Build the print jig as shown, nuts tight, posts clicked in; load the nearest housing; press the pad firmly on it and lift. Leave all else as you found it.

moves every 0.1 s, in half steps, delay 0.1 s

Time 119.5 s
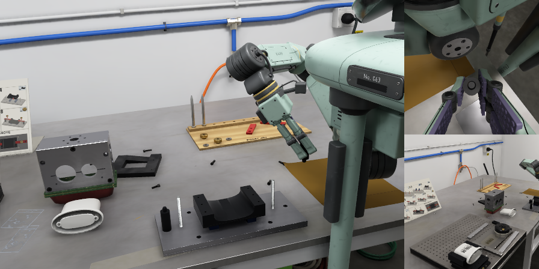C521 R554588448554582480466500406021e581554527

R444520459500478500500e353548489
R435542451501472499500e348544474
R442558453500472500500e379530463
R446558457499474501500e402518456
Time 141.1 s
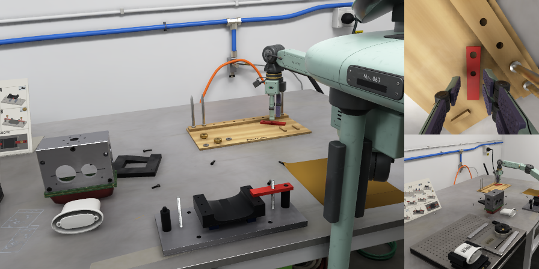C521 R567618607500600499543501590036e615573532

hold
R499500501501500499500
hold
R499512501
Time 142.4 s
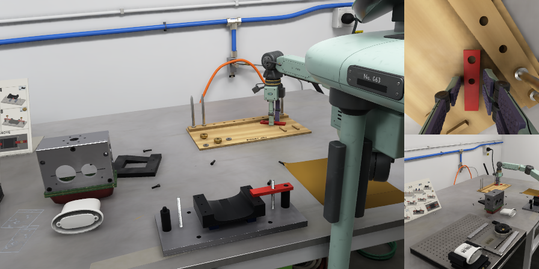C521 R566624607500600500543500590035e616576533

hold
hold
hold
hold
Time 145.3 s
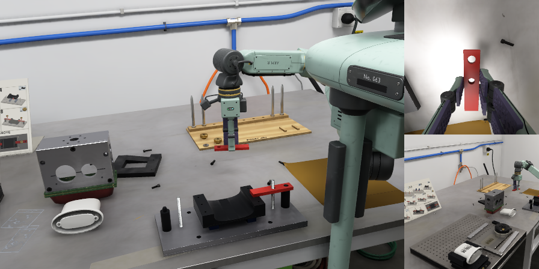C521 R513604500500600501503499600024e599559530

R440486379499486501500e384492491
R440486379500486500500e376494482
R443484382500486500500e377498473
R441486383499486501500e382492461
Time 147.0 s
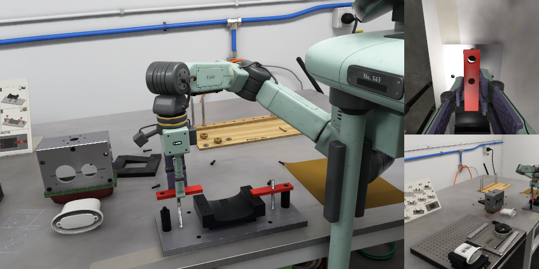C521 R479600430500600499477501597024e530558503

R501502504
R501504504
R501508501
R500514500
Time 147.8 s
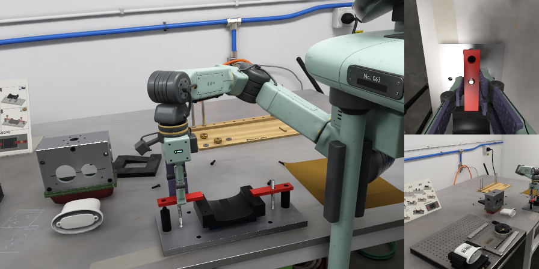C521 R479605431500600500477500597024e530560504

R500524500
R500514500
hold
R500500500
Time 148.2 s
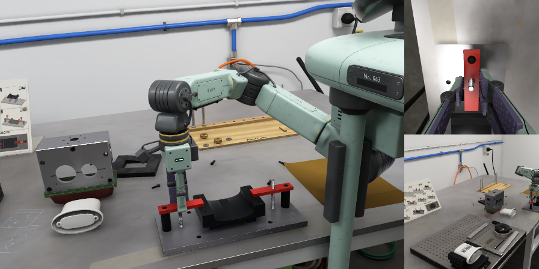C521 R479609431500600500477500597024e529562505

hold
R500500500500498500512
hold
hold
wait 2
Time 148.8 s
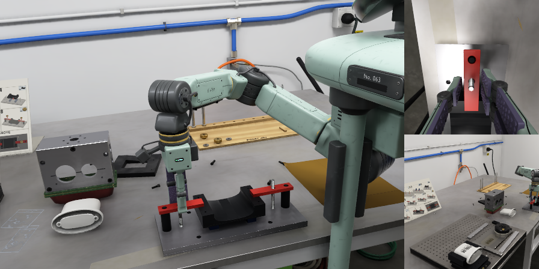C521 R479609431500600500476500597035e529562505

hold
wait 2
R500484500
R501462504500502500500
R506432519501504501500
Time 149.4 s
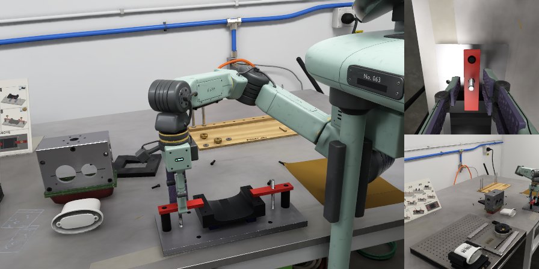C521 R479608431500600500476500597036e529561504

R511416539501508501497
R521440575500516500497
R529476608499522499500e570504563
R532500626500526497500e579518574
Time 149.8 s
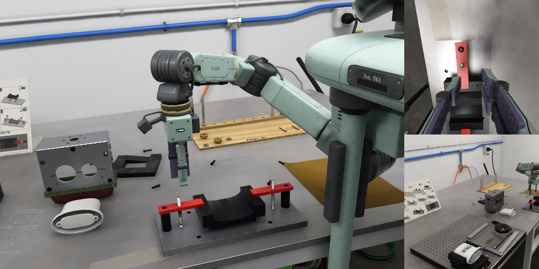C521 R481594439499600500482500598033e536555507

R534502625501526499500e583518566
R535500627501526499500
R535502624501526499500
R535502627501526499500
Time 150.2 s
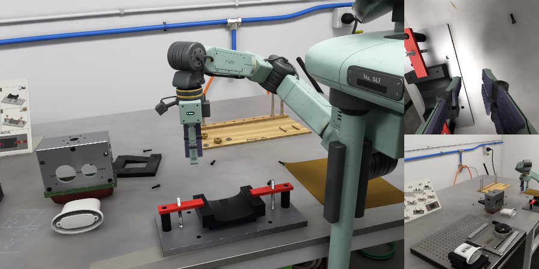C521 R488594465499600500501500600033e554559522

R535502627501526499500
R535500629500526500500
R535502627500524500500
R533512624501518499500e577508517
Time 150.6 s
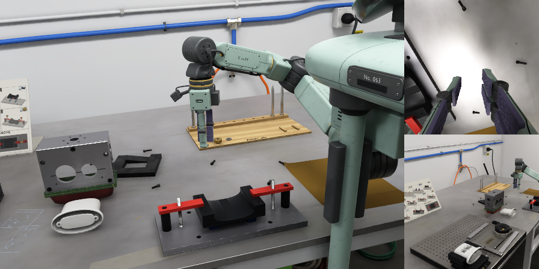C521 R496594491500600499520501598033e572563530

R534522622501510499500e574504511
R533530621501504499500
R533534621
R533538621e554508503
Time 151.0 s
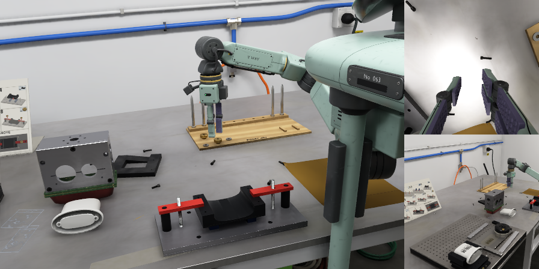C521 R503598517500600499528501596033e587565533

R533538618e550500499
R534534620e537512502
R533536618
R531538619
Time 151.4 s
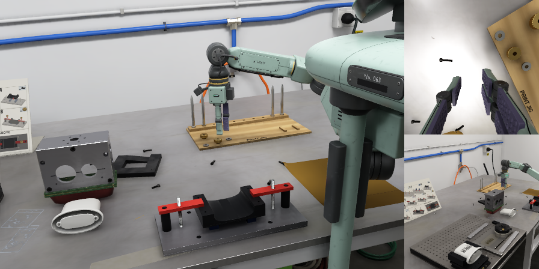C521 R510605542500600499528501596033e597568534

R530538615
R526544598
R519548572
R508534539
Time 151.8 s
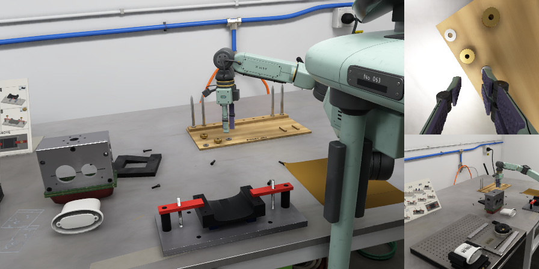C521 R517613565500600499528501596033e599574536

hold
hold
hold
hold
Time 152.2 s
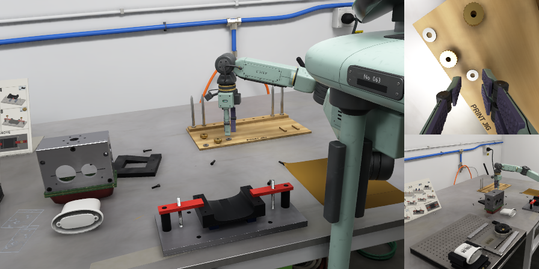C521 R518618570500600499528500596033e599576536

R500500500
R500512500
R498536504
R498542504
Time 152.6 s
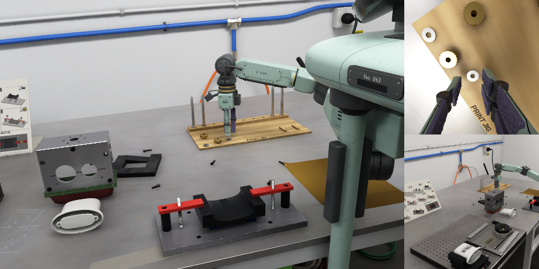C521 R518620570500600500528500596033e599577536

R500526503
hold
hold
R500502500500500500479
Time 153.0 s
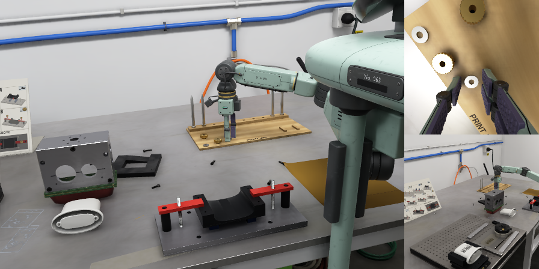C521 R518624571500600500528500596033e600579537

hold
hold
hold
hold
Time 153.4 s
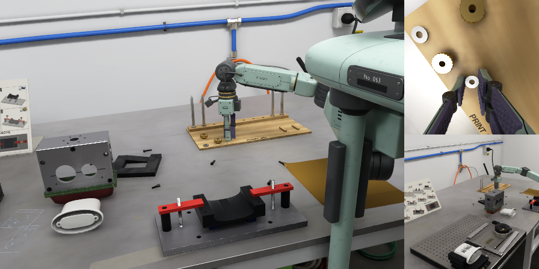C521 R518624571500600500528500596020e600579537

hold
hold
R500502500500500500490
hold
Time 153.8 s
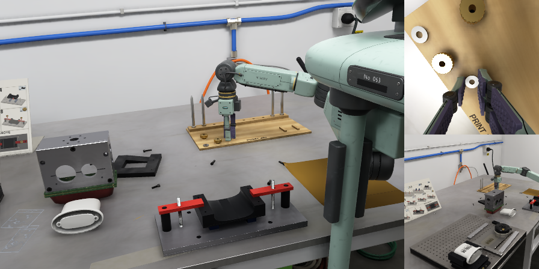C521 R518624571500600500528500596019e600579537

hold
hold
hold
R500474500
R495450494
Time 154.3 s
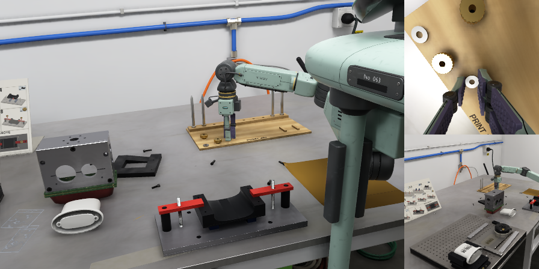C521 R518624571500600500528500596019e600579537

R472444463498504504500
R449456428497508505500
R439462407495508507500
R443464403495508507500
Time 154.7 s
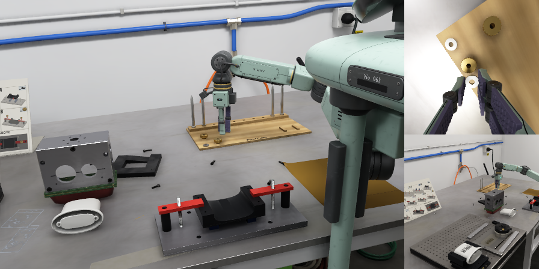C521 R511614561497600499532502595019e597575536

R450464399493508507500
R456464400493508507500
R459464394491508505500
R467466390493510504500e475486496
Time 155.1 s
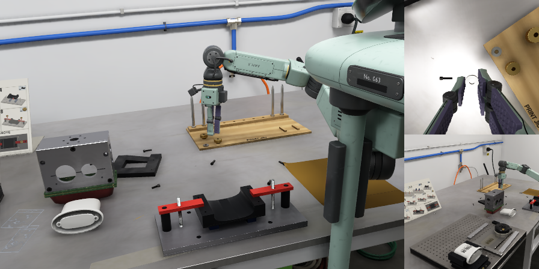C521 R501606540492600495537507593019e592570535

R475468391494510503500e476484494
R481468388493508501500e479478492
R489470389493508501500
R495472389492508500500
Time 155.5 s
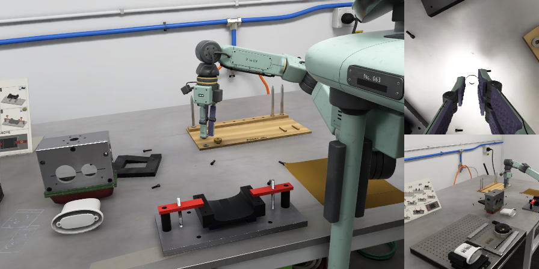C521 R495599517491599492543511590019e587566533

R504474387493508498500
R511476386495510497500
R521478388495510497500e479486492
R529480391496510496500e473500497
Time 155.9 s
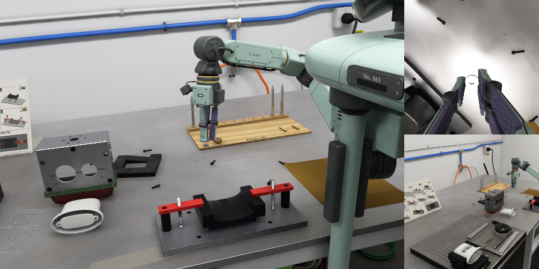C521 R497594493491599490549513586019e584559530

R536484393496510496500e475494493
R544488393497510494500e471496494
R554490395499512493500e475488490
R562494402500512492500e472490490
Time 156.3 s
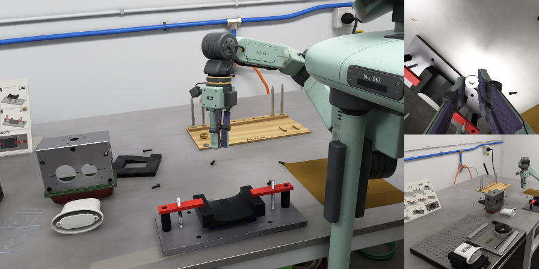C521 R505591471493599489556513582019e579558529

R569498409503514492500e474488489
R577502412506514492500e469490490
R584510423507516493500e471490488
R589516431507516493500e467496490
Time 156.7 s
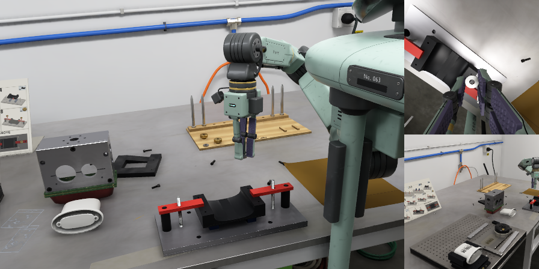C521 R520591452497600493565507576019e574555527

R582526448509516495500e478492490
R566534463509512495500
R537526481504508496500
R513508494
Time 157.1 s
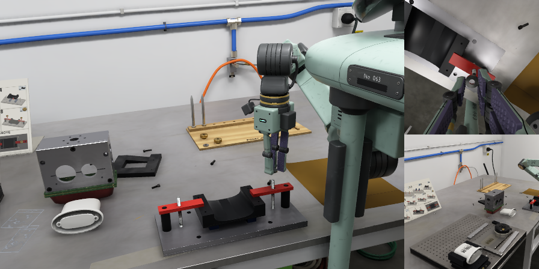C521 R535596442499600501572500569019e570552524

hold
R499500501
hold
hold
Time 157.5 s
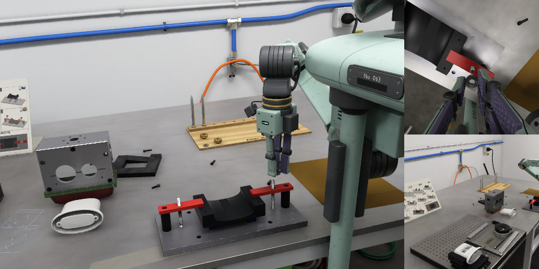C521 R536597441500600500573500569019e570551524

R494502508
R491506514
R492516512e485530510
R496526504e468540512
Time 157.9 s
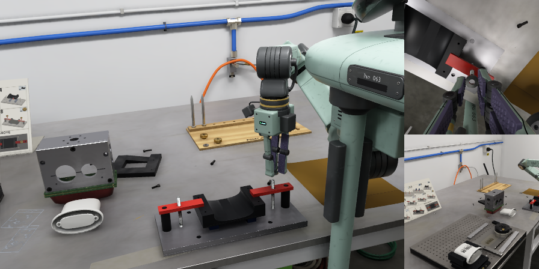C521 R535598443500600500573500569019e570552525

R500532500e471534510
R500532500
R500530500
R500528500
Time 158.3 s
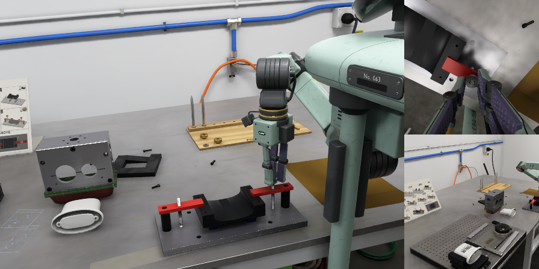C521 R534604443500600500573500569019e566559527

R500518500
hold
hold
hold
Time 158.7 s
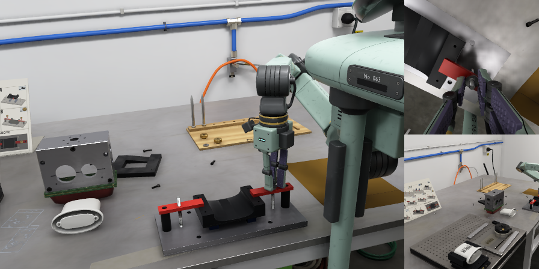C521 R534607443500600500573500569019e566560527

R500500500500500500514
hold
hold
hold
hold
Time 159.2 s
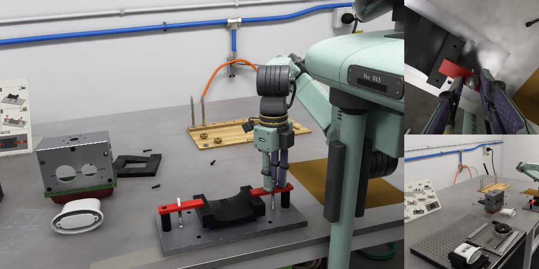C521 R534607443500600500573500569031e566560527

hold
hold
hold
R500482500
R500466506500498500500
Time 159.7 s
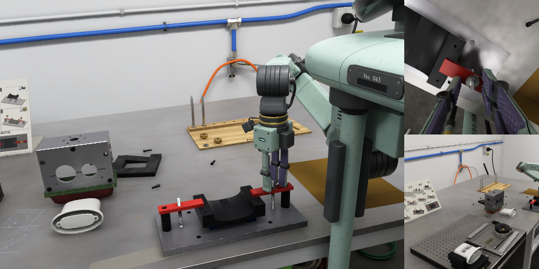C521 R534607443500600500573500569033e566560527

R488462532500492500500e511518512
R478474565500482500500e518550527
R466492594500474500500e551550533
R461508610500470500500e591522526
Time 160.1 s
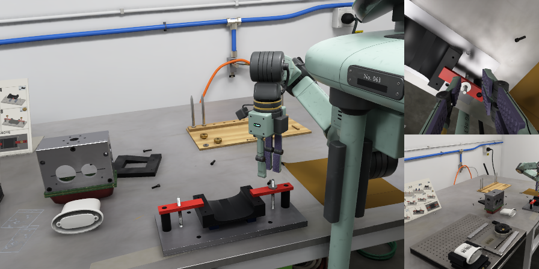C521 R531600452500600499566501575033e568564530

R461516618501470499500e604502517
R461516621503468500500e589500509
R458516624501466501500e576496502
R458518621501468501500e557500500
